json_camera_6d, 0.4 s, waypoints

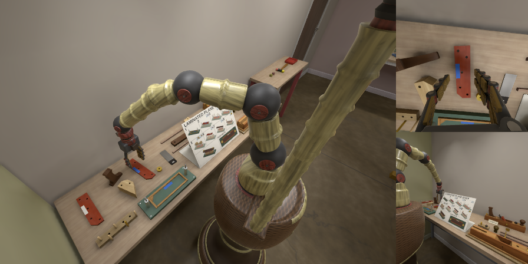R -355 163 1023, -3 72 69, 57 -56 60, 68. Base. Camera 914, 2 -72 -69
{"arm": {"position": [-0.355, 0.163, 1.023], "rotation": [-0.822, -0.411, 0.395, 0.569, -0.559, 0.603], "gripper": 0.068}, "base": [0.000, 0.000, 0.000]}

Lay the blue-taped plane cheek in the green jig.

{"arm": {"position": [-0.345, 0.209, 1.062], "rotation": [-0.817, -0.421, 0.395, 0.576, -0.551, 0.603], "gripper": 0.068}, "base": [0.000, 0.000, 0.000]}
